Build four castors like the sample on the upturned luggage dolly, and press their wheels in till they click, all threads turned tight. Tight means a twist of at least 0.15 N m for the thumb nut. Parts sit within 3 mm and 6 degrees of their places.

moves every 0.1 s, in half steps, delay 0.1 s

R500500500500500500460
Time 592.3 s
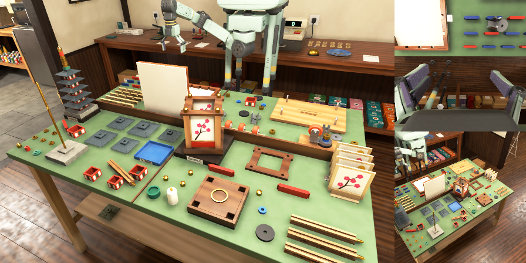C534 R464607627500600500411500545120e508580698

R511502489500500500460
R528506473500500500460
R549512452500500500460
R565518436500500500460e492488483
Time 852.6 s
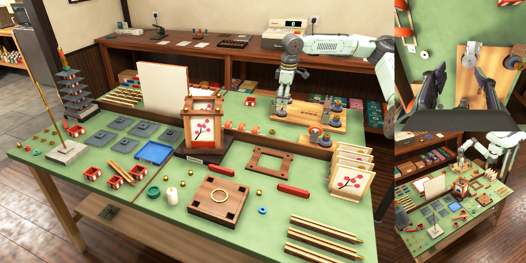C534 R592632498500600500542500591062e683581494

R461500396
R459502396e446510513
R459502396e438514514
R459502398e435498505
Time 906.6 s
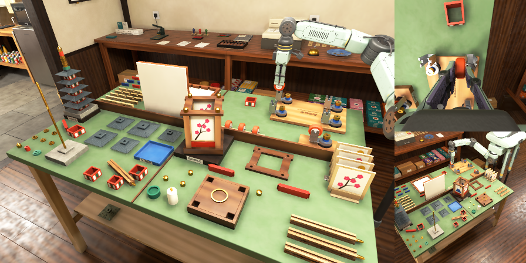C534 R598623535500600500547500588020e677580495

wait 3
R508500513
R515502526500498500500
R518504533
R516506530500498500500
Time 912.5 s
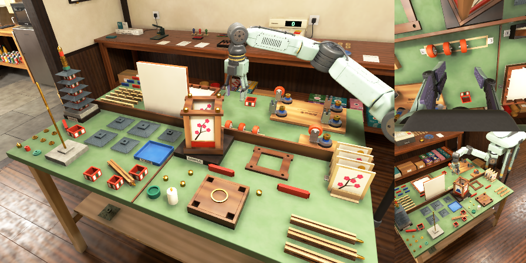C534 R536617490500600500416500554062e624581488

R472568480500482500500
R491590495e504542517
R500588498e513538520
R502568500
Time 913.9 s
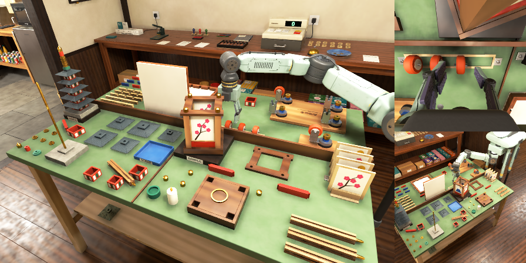C534 R530643487500600501410500545062e620594490

R500514500500500502500
hold
hold
hold
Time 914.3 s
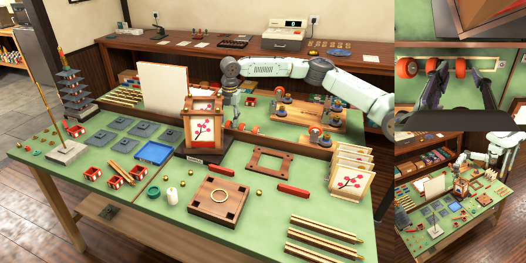C534 R530647486500600501410500544050e620596491

hold
hold
R500500500500500500479
hold
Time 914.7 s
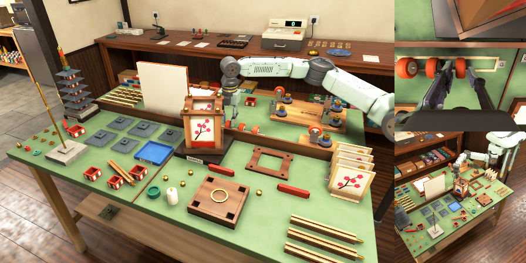C534 R530647487500600500410500545033e620596491

hold
hold
hold
hold
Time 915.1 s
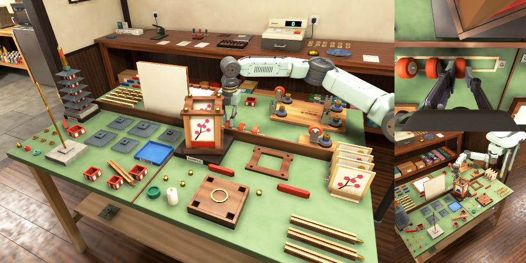C534 R530647487500600500410500544021e620596491

hold
hold
R500488500
R500468500e497476494
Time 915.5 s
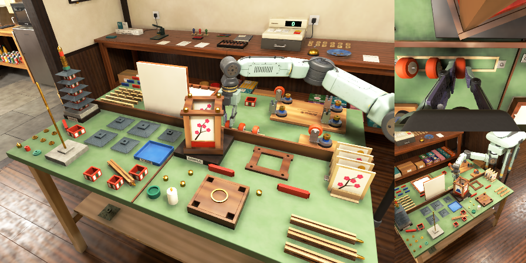C534 R530647487500600500410500545020e620596491

R500440500
R500414500
R508410497500506500500
R525422493500518498500e515454494
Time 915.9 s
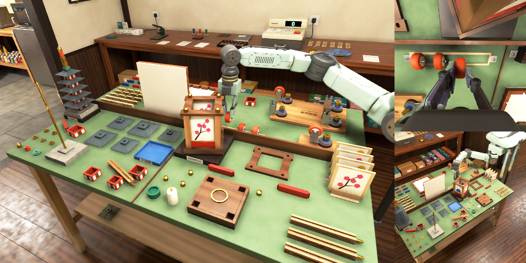C534 R530633487499600500411499545020e620590489

R550444490500536498500
R575466486498556500500
R592482490498570500500e589480530
R595488501498574500500e592476524
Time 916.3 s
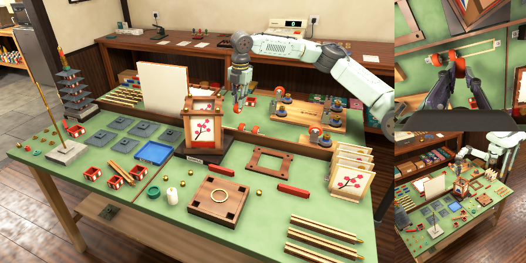C534 R542622484499600501428499570020e628583491

R595488511498578498500e595474517
R590488520498578498500e589476510
R585490529498576498500e586480505
R581490541498576500500e585480501
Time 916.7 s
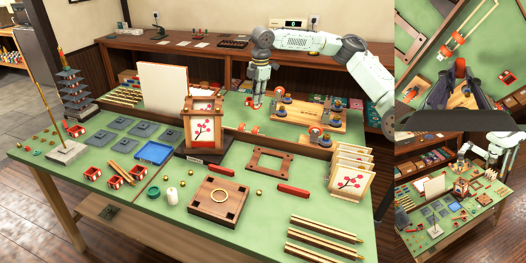C534 R561620487500600501475499597020e647578494

R580490553498578500500e581480497
R574488562500576500500e576480492
R562494563500566498500e560486492
R545504552500550498500e540504499
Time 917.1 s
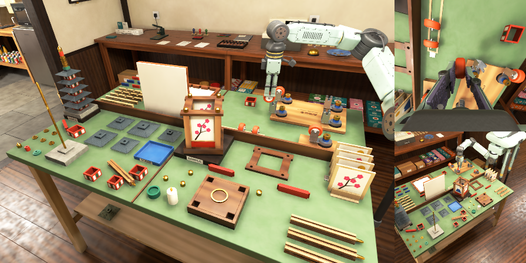C534 R577618498500600500529500596020e664574494

R528518534500532498500e521524509
R512530516500514500500e510538515
R501528504
R498514500500500500500
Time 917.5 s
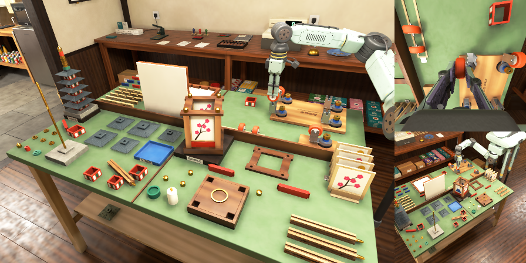C534 R582622504500600500547500588020e670578495

hold
hold
R500500500
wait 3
R508502513
R514502528
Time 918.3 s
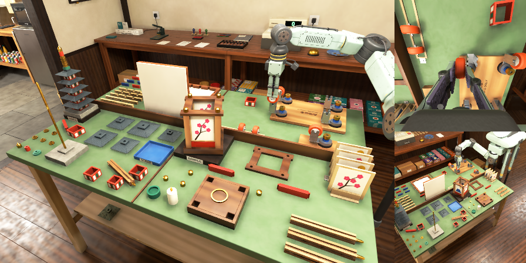C534 R582623504500600500547500588020e670579496

R518504535
R516504532
R511512524
R506518513
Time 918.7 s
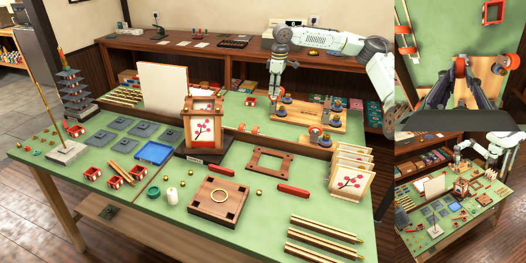C534 R586624511500600500547500588020e673581496

R501524506e506504501
R500524502
R500522500
R500524500
